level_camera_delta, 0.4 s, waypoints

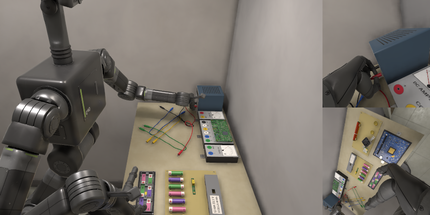R -61 583 501, 34 29 90, 17 92 -36, 96, tips 15 -12 123, 21 106 124, 4 106 125, -13 107 122, -28 104 102. L 200 790 1300, 34 90 28, -3 31 -95, 0, tips 16 -35 106, 19 -55 108, 7 -45 63, -10 -43 56, -22 -42 51. Base. Camera 835, 0 52 85, 100 -1 0

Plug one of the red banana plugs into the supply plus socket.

R501500500500500500500 L514501495500501499499t505482490i504517488m500500501r500500500l500500500 B500500500
